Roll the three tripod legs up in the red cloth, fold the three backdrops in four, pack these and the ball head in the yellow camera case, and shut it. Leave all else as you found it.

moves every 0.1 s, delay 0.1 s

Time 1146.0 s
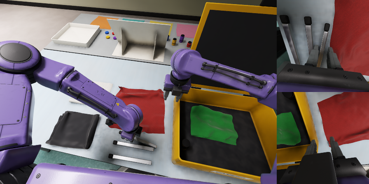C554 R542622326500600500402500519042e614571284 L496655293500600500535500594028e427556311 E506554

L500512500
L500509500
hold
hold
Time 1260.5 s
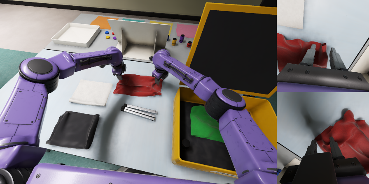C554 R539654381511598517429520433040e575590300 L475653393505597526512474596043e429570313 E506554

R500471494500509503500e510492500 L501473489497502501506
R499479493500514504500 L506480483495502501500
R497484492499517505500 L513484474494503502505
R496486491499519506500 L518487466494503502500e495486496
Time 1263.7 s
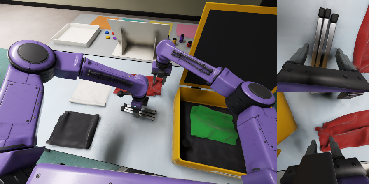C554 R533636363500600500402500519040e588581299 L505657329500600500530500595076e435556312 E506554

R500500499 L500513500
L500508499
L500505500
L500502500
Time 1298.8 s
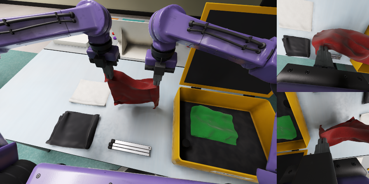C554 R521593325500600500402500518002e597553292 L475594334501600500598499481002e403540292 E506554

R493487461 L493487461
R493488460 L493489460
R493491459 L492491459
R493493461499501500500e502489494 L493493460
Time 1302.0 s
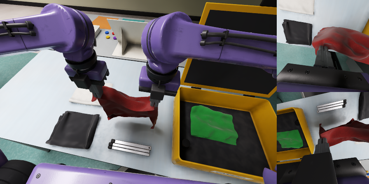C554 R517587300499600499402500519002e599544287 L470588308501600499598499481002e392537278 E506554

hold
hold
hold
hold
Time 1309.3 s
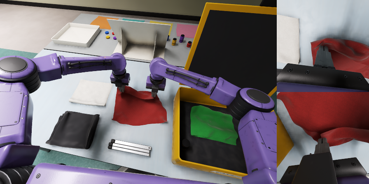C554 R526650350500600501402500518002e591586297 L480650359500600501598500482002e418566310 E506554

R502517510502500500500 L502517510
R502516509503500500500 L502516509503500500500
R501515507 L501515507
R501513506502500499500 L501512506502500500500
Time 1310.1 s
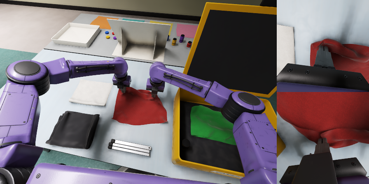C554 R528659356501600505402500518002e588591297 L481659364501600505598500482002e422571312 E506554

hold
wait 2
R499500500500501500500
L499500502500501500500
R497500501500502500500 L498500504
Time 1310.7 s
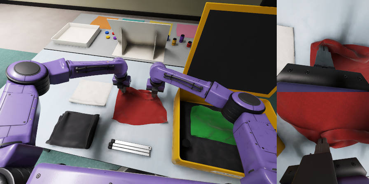C554 R528659356501600505402500519002e588591297 L481659364501600505598500482002e422571312 E506554

R496501501500502500500 L497500506500503500500
R495501502500503500500 L497500507500503500500
R494501502500504500500 L497500509500504500500
R494500503500505500500 L496500510500504500500
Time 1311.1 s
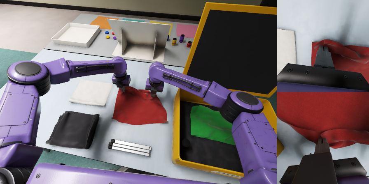C554 R526659356501600505402500521002e587591297 L480659366501600505598500479002e422572312 E506554

R494500503500505500500 L496500510500504500500
R494500503501504500500 L496500510501504500500
R494500503501504500500 L496500509501505500500
R494500502500504500500 L496500509
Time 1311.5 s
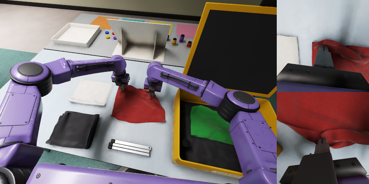C554 R525660357501600505403500526002e585591298 L479660369501600505597500475002e423573312 E506554

R495500502500504500500 L497500508500504500500
R496500502 L498500507
L498499505500502500500
R499500501500501500500
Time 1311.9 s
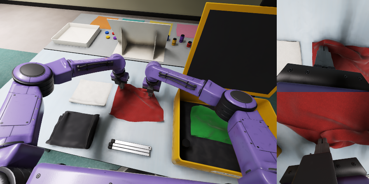C554 R523660358501600505405500530002e583591298 L478660372501600505596500471002e424574312 E506554

hold
hold
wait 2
R501500500500500500510 L499500500500500500510
R503500499500500500514 L498500500
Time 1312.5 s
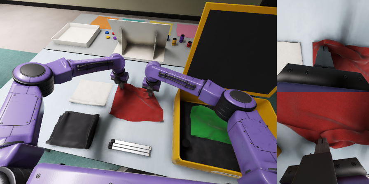C554 R523660358501600505405500531002e582591299 L478659373501600505595500470002e424574312 E506554

R505500499 L497501501
R506501499500500500509 L497501501500500500506
R507501499 L497500501
R507501499500500500509 L497500500500500500507
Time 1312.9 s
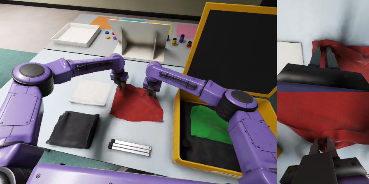C554 R524660358501600505405500530025e584590298 L477660373501600505595500470018e423574312 E506554

R507500499e505503498 L496500500
R507500500500500500509 L497500500500500500506e497504499
R506500499 L497500501
R506501499500500500507 L497500501500500500505
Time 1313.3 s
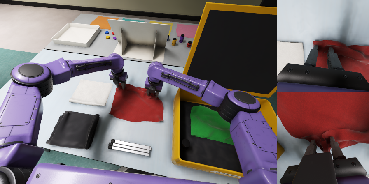C554 R526660357501600505405500531043e586591298 L476660373501600505595500470031e423574312 E506554

R506501499 L496500501
R506501500
R504500500 L498500500
hold
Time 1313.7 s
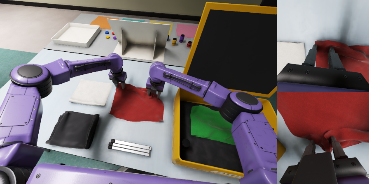C554 R528660357501600505405500530050e587591297 L475660373501600505595500470036e422575312 E506554

hold
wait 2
R500497499 L500497500
R500492499499499500497 L500492499499499501500
R500484498498498500509 L500484499498498501500
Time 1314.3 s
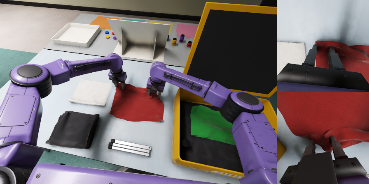C554 R529660357501600505405500531050e588591297 L474660373501600505595500470036e421575312 E506554

R500476498497497500500 L500477498497496501503
R501470497497497501500 L499472497497495501500
R501468496496496501500e505487500 L499470495496493501504
R502470495 L499472492497489500500
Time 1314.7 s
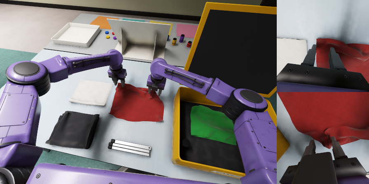C554 R529653357501600503404500528049e588588298 L474653373500600503596500473039e422571312 E506554

R503473494498497500500 L500475488498484500503
R504477493499498500497 L501478480499480500500e487484494
R506479492499498500500 L503480471499478500500
R507482491499498500500 L505481461499477500500
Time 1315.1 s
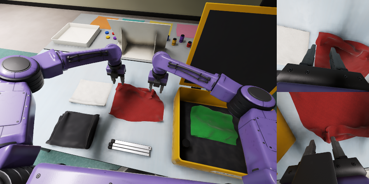C554 R529644355500600501403500525046e591584297 L474645369500600500599500489043e419566310 E506554

R509483490500498500500 L506482453499476500504
R509485489500498500500 L507483447499476500500
R510485488500498500500 L508485442499475500500
R509486488500498500500 L508487440499476501500e484477485
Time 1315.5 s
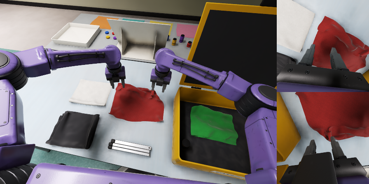C554 R532639352500600500403500523046e595580296 L476639356500600500599500515047e413558306 E506554

R510487487499498500497e514496493 L509490439499476501505e487479486
R509487487499498500500 L509492440499476500500e490480487
R509487487499498500500 L510494442499476500500e495481489
R508488486500498500500 L510497446499476500500e498481491
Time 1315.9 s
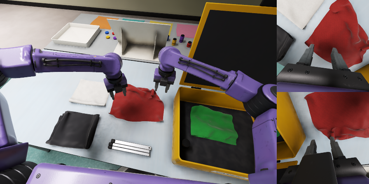C554 R535634348500600500402500520043e600579294 L479635337500600500591500541052e408551302 E506554

R507488486500498500500 L510500449499476500505e503483494
R507488485500498500500 L510503451499476500500e507484496
R507488484 L511506452499476500500e510485498
R507488483500498500500 L512508452500476500500e515486501
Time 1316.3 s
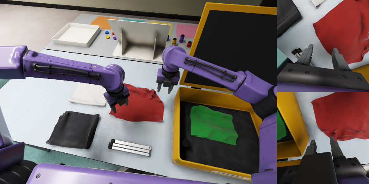C554 R537630343500600500402500518043e604577292 L482635320500600500577500564057e408545299 E506554

R506488481 L512511452500476500505e519486503
R506489480499498500500 L513513453500476500500e524487505
R506490479 L513516453499476500500e529488506
R505490479499498500500 L514518453499477500500e535489508
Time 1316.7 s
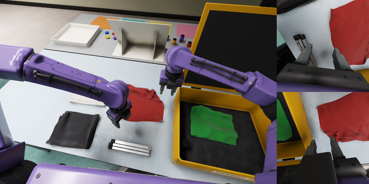C554 R540627337500600501401500516043e608575289 L486638304500600501557500582062e414540300 E506554

R505490479 L514520454499477500504e541491509
R504491479500498500500 L514520457500478500500e543494510
R504493481 L513520462500480500500e542497509
R503495485 L510516470499485500500e534500507
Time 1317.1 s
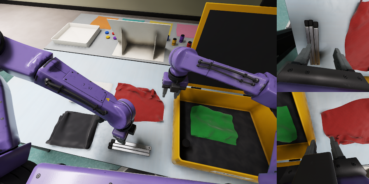C554 R541623330500600500401500514043e612572286 L490644290499600500533500594066e427536303 E506554

R502496490 L507512480499490499500
R501498494 L503506489
hold
L500501498500499500500
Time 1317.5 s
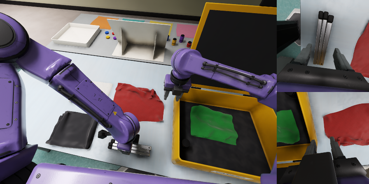C554 R542622326500600500401500514043e614571284 L493649281500600500520500598066e436537304 E506554

R500500500
hold
hold
L500502500
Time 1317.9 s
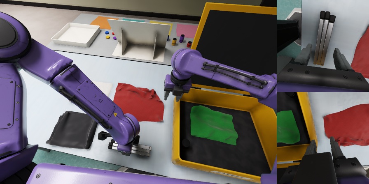C554 R542622326500600500401500514043e614571284 L493649281500600500519500598066e437536304 E506554

L500505500
L500511499
L501516499500500500497
L501520499
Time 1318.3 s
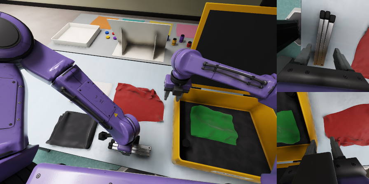C554 R542622326500600500401500514043e614571284 L493650281500600500519500598066e438537305 E506554

L501520499
L500519499
L500517500
L500514500e504512506
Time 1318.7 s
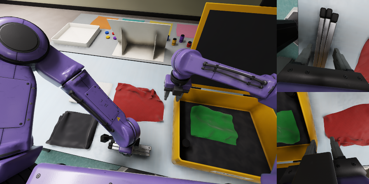C554 R542622326500600500401500514043e614571284 L494657281500600500519500598063e442541307 E506554

L500510500
L500506500
L500504500
L500502500
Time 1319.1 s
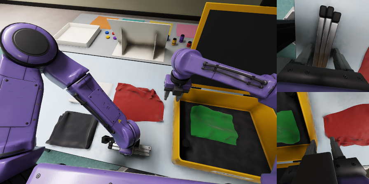C554 R542622326500600500401500514043e614571284 L494660281500600500519500598063e444544309 E506554

hold
hold
L500500500500500499492
hold
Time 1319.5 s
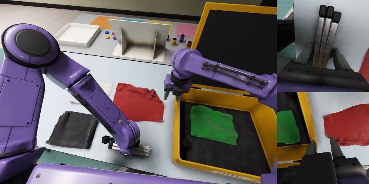C554 R542622326500600500401500514043e614571284 L494661281500600500519500598063e444545309 E506554

hold
hold
hold
L500500500500500501493
hold
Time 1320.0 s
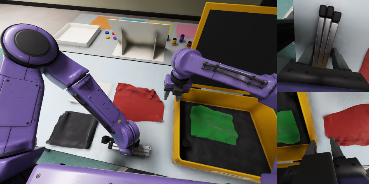C554 R542622326500600500401500514043e614571284 L494661281501600500519500598055e443545309 E506554

hold
hold
hold
L500499500500500499494
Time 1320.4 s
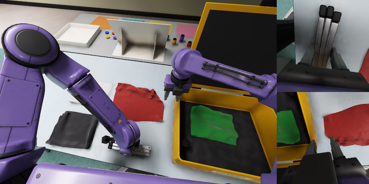C554 R542622326500600500401500514043e614571284 L494661281500600500519500598048e444545309 E506554

hold
hold
L500500499500500500500
L500500499500500500489
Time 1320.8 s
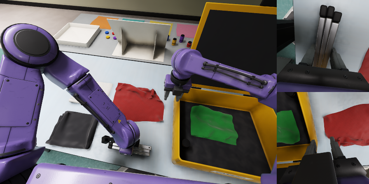C554 R542622326500600500401500514043e614571284 L494661281500600500519500598045e443545309 E506554

hold
L500500500
hold
hold
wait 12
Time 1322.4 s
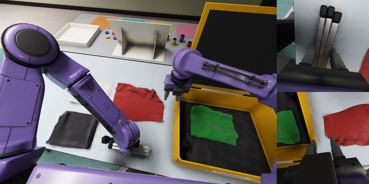C554 R542622326500600500401500514043e614571284 L494661281500600500519500598045e444545309 E506554

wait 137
L500498500
L500496500
L500492501
L500489502
L500488505
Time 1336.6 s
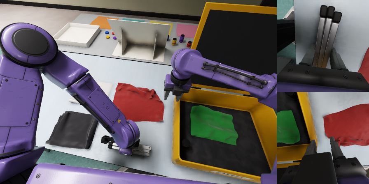C554 R542622326500600500401500514043e614571284 L494660281500600500519500598045e443544308 E506554

L501489509
L502491517501499500500
L504493526
L506494536e486501500
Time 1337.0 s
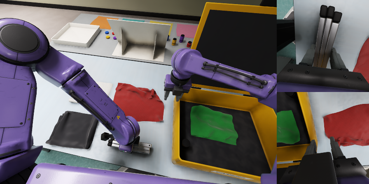C554 R542622326500600500401500514043e614571284 L494657283500600500519500598045e440541307 E506554

L508495543e485506502
L509496548e486510504
L509497551500499500500e489511504
L509497551e492511504
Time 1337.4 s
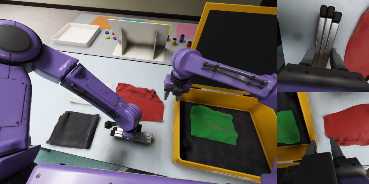C554 R542622326500600500401500514043e614571284 L496655296500600500518500598045e436543308 E506554

L508498549e495512504
L508499547e498513505
L508500547e500513505
L509500548500499500500e503514506
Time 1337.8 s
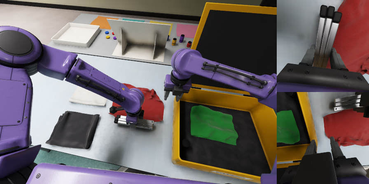C554 R542622326500600500401500514043e614571284 L499655310500600500517500598045e434546309 E506554

L508501549e505516506
L508501548e507516506
L508502546e508517506
L508502541e509517506
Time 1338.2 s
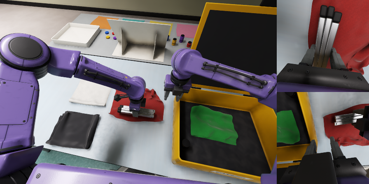C554 R542622326500600500401500514043e614571284 L502655328500600500517500599045e435552311 E506554

L506503536
L505504527501499500500
L503505519
L503506512
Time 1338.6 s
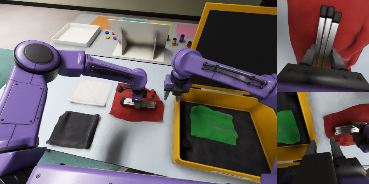C554 R542622326500600500401500514043e614571284 L504656339500600500517500599045e438557313 E506554

L501507508
L501508505
L501508504
L501507502
